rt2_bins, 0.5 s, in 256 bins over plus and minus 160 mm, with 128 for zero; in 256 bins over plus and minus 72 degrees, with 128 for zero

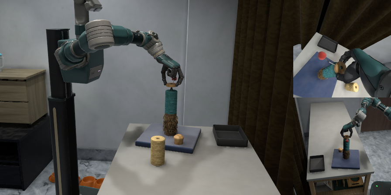R 529 -40 283, 1 0 -100, 100 -2 1, 40, tips 15 18 124, 24 72 125, 7 74 125, -10 43 57, -22 41 52. Base. Camera 817 -1363 574, -29 92 -26, 95 30 1

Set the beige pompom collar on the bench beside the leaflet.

0 128 128 137 128 128 128 188 128 124 130 128 129 128 128 129 128 128 128 127 128 128 127 128 128 128
